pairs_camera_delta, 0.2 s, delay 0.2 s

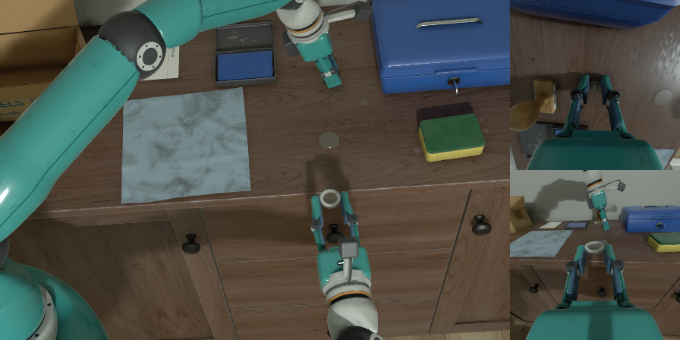R 116 54 1163, -11 -83 55, 99 -14 -1, 30. L 135 -173 1362, 37 47 80, 12 83 -55, 20. Camera 1080, -9 -54 -84

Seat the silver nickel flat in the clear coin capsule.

R: position x=+0 y=+0 z=+0 rotation rx=+0.1 ry=+0.1 rz=-0.1 grip=-9 | L: position x=-5 y=+21 z=-66 rotation rx=+0.0 ry=+0.1 rz=+0.0 grip=-3
